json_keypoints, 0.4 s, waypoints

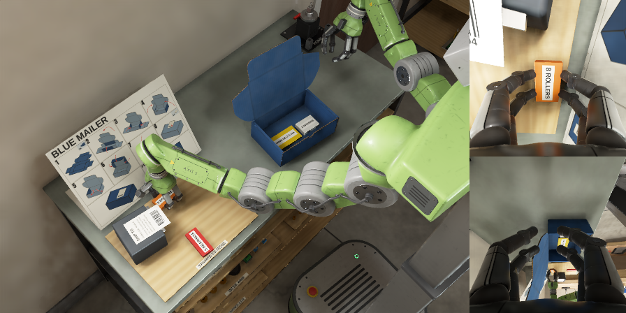R 582 -223 191, 1 38 -93, -100 0 -1, 29, tips 18 -23 147, 18 23 146, -18 23 146, -18 -23 147. L 550 496 25, 0 0 -100, 98 18 0, 36, tips 19 26 146, 18 -26 146, -18 -26 146, -18 26 146. Base. Camera -161 756 1338, 44 -33 -83, -60 -80 0
{"right": {"points": [581.7, -268.8, 301.8, 607.1, -223.3, 190.9, 557.7, -223.5, 190.5], "thumb": [18.4, -22.8, 146.7], "index": [18.4, 22.6, 146.1], "middle": [-18.4, 22.9, 146.4], "ring": [-18.4, -22.7, 146.8]}, "left": {"points": [550.4, 495.7, 145.3, 577.4, 500.6, 25.2, 522.3, 490.5, 25.5], "thumb": [18.6, 26.2, 145.6], "index": [18.4, -25.8, 145.8], "middle": [-18.4, -26.0, 145.7], "ring": [-18.4, 26.0, 145.9]}, "base": [0.0, 0.0, 0.000]}

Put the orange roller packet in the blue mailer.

{"right": {"points": [581.6, -268.9, 301.9, 607.2, -223.5, 191.0, 557.3, -223.6, 190.6], "thumb": [18.4, -22.8, 146.1], "index": [18.4, 23.3, 145.3], "middle": [-18.4, 22.9, 147.0], "ring": [-18.4, -22.6, 146.0]}, "left": {"points": [549.6, 495.5, 147.1, 569.3, 499.1, 27.0, 528.9, 491.7, 27.2], "thumb": [18.6, 10.2, 140.7], "index": [18.4, -1.8, 137.8], "middle": [-18.4, -2.0, 137.7], "ring": [-18.4, 1.0, 136.9]}, "base": [-0.1, -0.1, 0.000]}
